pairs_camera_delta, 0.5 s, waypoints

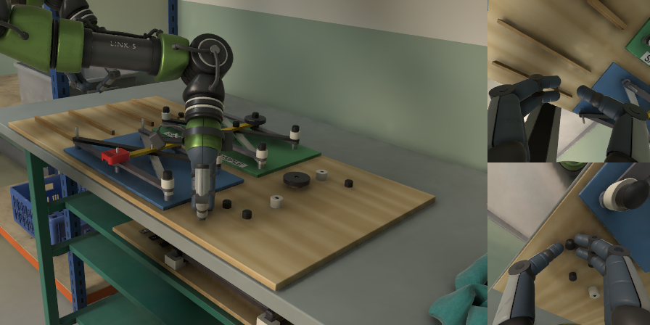R -68 73 887, -4 93 37, -4 -37 93, 17, tips 0 -16 144, 12 17 145, -12 17 146. L -349 -164 1249, -3 93 37, 93 17 -33, 21, tips 0 20 129, 12 -19 131, -12 -19 131. Base. Camera 429, 4 -93 -37

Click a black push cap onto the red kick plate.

R: position x=+0 y=+3 z=+1 rotation rx=+0.1 ry=+0.0 rz=-0.1 grip=-6 thumb thumb_x=+0 thumb_y=+1 thumb_z=+1 index index_x=+0 index_y=-5 index_z=+1 middle middle_x=+0 middle_y=-5 middle_z=+1 | L: position x=+0 y=+0 z=+0 rotation rx=+0.1 ry=+0.1 rz=-0.1 grip=-1 thumb thumb_x=+0 thumb_y=+0 thumb_z=+0 index index_x=+0 index_y=+0 index_z=+0 middle middle_x=+0 middle_y=+0 middle_z=+0 | base forward=+0 left=+0 turn_left=+0.0
